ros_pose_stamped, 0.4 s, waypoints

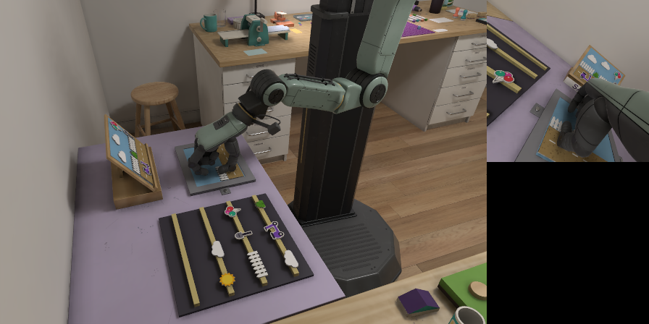R 207 -532 4, 1 -14 -99, 3 -99 14, 12, tips 22 34 128, 23 78 131, 8 52 89, -14 48 80. Base. Camera 940 -638 577, -78 20 -59, 25 97 -1
pose: {position: {x: 0.2071, y: -0.5323, z: 0.0042}, orientation: {x: 0.998, y: 0.017, z: 0.001, w: 0.068}}
gripper: {position: 0.0121}
thumb: {thumb_x: 0.0220, thumb_y: 0.0343, thumb_z: 0.1285}
index: {index_x: 0.0232, index_y: 0.0785, index_z: 0.1305}
middle: {middle_x: 0.0080, middle_y: 0.0525, middle_z: 0.0895}
ring: {ring_x: -0.0135, ring_y: 0.0484, ring_z: 0.0798}
base: {forward: 0.0000, left: 0.0000, turn_left: 0.000}

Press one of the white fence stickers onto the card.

pose: {position: {x: 0.2072, y: -0.5319, z: -0.0011}, orientation: {x: 0.998, y: 0.017, z: 0.001, w: 0.068}}
gripper: {position: 0.0125}
thumb: {thumb_x: 0.0220, thumb_y: 0.0334, thumb_z: 0.1286}
index: {index_x: 0.0229, index_y: 0.0784, index_z: 0.1304}
middle: {middle_x: 0.0080, middle_y: 0.0526, middle_z: 0.0897}
ring: {ring_x: -0.0135, ring_y: 0.0484, ring_z: 0.0796}
